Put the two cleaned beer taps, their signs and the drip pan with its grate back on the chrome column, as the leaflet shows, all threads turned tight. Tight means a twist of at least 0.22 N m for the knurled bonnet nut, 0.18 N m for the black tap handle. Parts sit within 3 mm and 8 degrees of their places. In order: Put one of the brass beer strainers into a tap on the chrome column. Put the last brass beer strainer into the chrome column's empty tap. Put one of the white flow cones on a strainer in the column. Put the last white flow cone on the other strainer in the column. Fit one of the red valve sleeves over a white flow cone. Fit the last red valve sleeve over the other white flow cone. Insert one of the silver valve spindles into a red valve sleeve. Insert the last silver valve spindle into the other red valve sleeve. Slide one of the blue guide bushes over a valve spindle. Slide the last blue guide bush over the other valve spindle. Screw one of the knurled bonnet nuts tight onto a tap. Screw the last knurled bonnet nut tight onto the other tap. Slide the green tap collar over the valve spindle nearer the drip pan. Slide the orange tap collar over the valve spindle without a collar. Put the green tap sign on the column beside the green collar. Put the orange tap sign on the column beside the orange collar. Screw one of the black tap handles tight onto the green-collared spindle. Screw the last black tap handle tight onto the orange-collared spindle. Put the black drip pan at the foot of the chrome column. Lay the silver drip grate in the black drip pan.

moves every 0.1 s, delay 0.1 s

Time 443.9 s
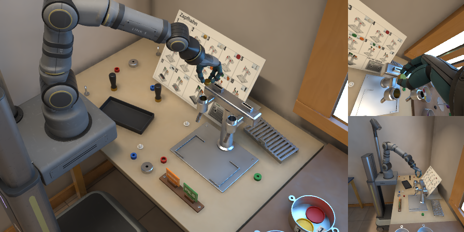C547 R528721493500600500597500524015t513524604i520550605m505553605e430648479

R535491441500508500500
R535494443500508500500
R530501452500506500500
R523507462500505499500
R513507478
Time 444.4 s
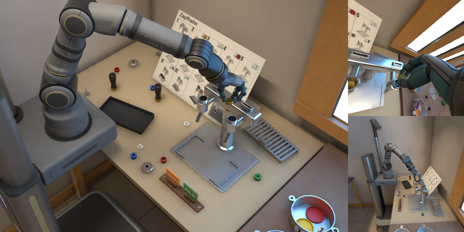C547 R541719470499600500599501514015t513524604i520550605m505553605e441652477

R506504490t500505499i499499500
Rt500504499m500496498
hold
Rm500496499
Rm500497499
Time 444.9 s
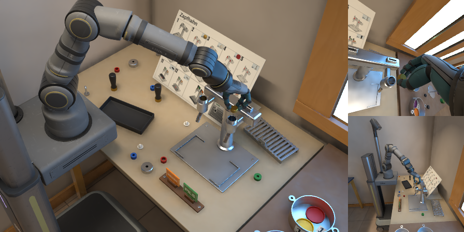C547 R542720467500600500599500512016t513524604i520551605m505553605e443653476

hold
R500500502
hold
hold
R500500501
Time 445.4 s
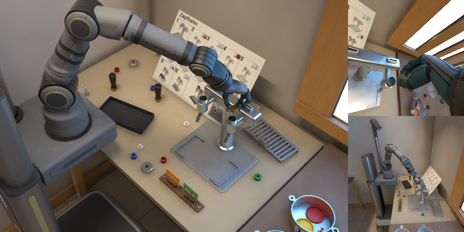C547 R542721467500600500599500512016t513524604i520551605m505553605e443653476

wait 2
R501508502
R502516503
R502523503
R502523501
R501519500
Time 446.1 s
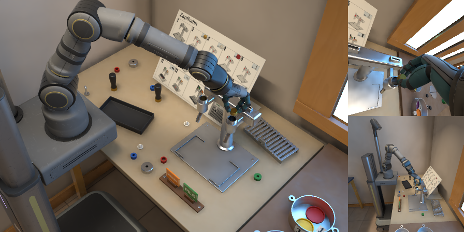C547 R543727468500600500599500512016t513524604i520551605m505553605e445654476

R501514500
R500508502
R500504503
R498501502
R497501500
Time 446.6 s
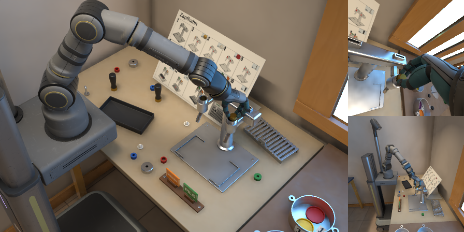C547 R543730469500600500599500512016t513524604i520550605m505553605e446654476

R498501498t499506499
R500501497t499505499
R502500497
R504500498
R504500500
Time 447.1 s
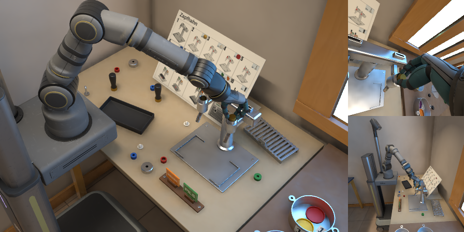C547 R543731468500600500599500512016t513524605i520551605m505553605e446654476

R504500502
R502500502t499507499m500497499
R500500502t501507498i500498499
R499500501t501508498
hold
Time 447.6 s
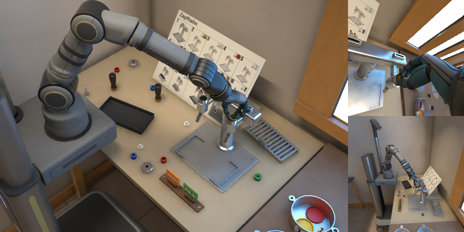C547 R543731468500600500599500512012t513525604i520549604m505550604e446654476

hold
hold
Rt501504499i500501500
Rt501500500i500505501m500504501
Rt500495500i500509501m500508501
Rt500493500i500509501m500509501
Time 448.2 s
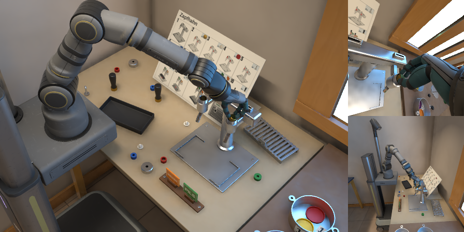C547 R543731468500600500599500512013t513526604i520551604m505552604e446654476

hold
hold
R500500500
hold
R500493500
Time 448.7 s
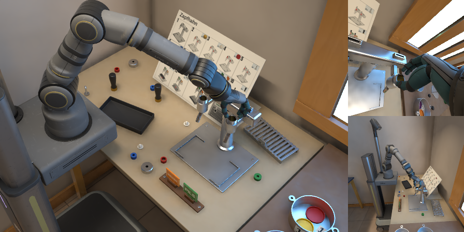C547 R543731468500600500599500512027t513519604i520559605m505559605e446654476

R500481500
R500476500
R500483500
hold
R501498501
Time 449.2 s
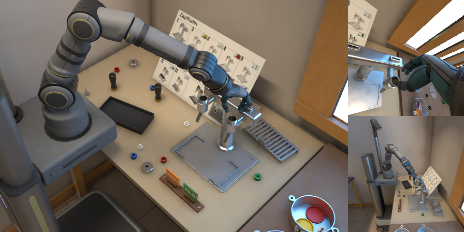C547 R543724468500600500599500512027t513519604i520559605m505559605e444653476

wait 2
Rt500499501i500502501m500499500
Rt500493502i499509502m500493497
Rt500483502i497520502m499480481
R500500500t500475499i495525498m499479468
Rt500477497i495521496m500486466
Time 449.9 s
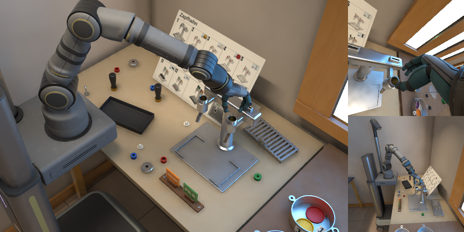C547 R543724468500600500599500512038t512509606i518573608m505546595e444653476

Ri495512496m501495478
Ri498507497m501499488
Ri499505498m500500494
Rm500500496
hold
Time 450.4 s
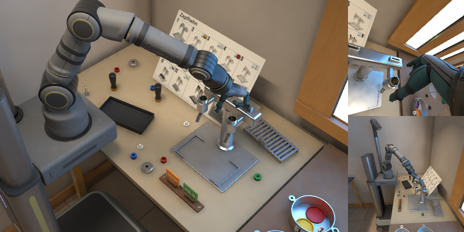C547 R543724468500600500599500512059t512490603i513586605m505537564e444653476

hold
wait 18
R497498491499505501500t500508500i499494499
R494497481497510501500t500513496i499488492
R488498472496516501500t501517489i500488491
R484503470495519502500t500514488i500489487
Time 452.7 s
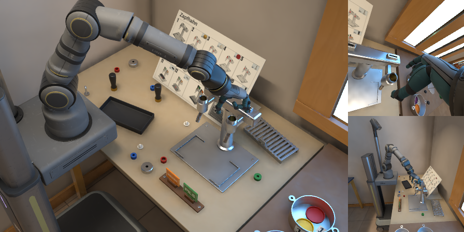C547 R541724463499600497600501503041t513502600i512574600m505537563e443652477

R481511475496521502500t501512491i501490492
R478519482497521502500t501511495i501490495
R477526491498519502500t501510498i501490498
R477529498499517501500t501510499i501495500
R478531504499515501500i501495500
